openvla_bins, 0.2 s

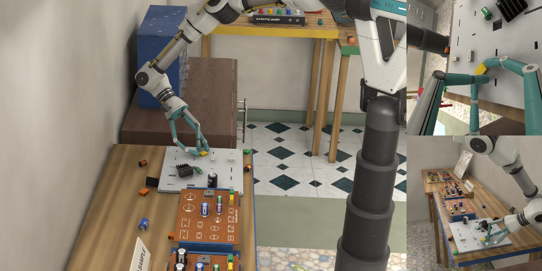R 1 42 2136, 58 79 -20, -46 52 72, 39, tips 0 24 184, 23 14 199, -23 14 200. Base. Camera 1033, 2 -89 -45

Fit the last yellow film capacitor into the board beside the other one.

127 130 129 128 128 128 57 128 128 128 128 128 128 128 128 128 128 128 128
